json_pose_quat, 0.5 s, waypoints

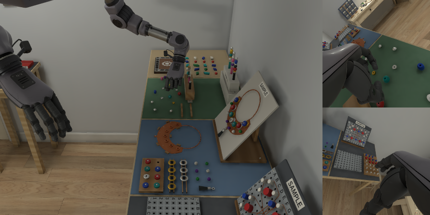R 430 -400 373, 0 0 -100, 100 0 0, 96, tips 15 -12 123, 26 105 124, 5 106 125, -16 106 122, -40 102 103. L 354 377 48, 0 -4 -100, -18 98 -4, 15, tips 15 -26 108, 23 -67 109, 5 -44 74, -11 -40 66, -27 -37 59. Base. Camera 942 -742 777, -42 72 -55, 87 49 -1
{"right": {"position": [0.430, -0.400, 0.373], "rotation": [0.000, 0.707, 0.707, -0.001], "gripper": 0.096, "thumb": [0.015, -0.012, 0.123], "index": [0.026, 0.105, 0.124], "middle": [0.005, 0.106, 0.125], "ring": [-0.016, 0.106, 0.122], "little": [-0.040, 0.102, 0.103]}, "left": {"position": [0.354, 0.377, 0.048], "rotation": [0.003, 0.091, -0.996, 0.018], "gripper": 0.015, "thumb": [0.015, -0.026, 0.108], "index": [0.023, -0.067, 0.109], "middle": [0.005, -0.044, 0.074], "ring": [-0.011, -0.040, 0.066], "little": [-0.027, -0.037, 0.059]}, "base": [0.000, 0.000, 0.000]}

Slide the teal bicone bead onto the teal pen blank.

{"right": {"position": [0.430, -0.399, 0.373], "rotation": [0.000, 0.707, 0.707, 0.000]}, "left": {"position": [0.353, 0.370, -0.002], "rotation": [0.003, 0.087, -0.996, 0.017], "index": [0.022, -0.067, 0.109], "ring": [-0.012, -0.040, 0.065], "little": [-0.027, -0.038, 0.059]}}
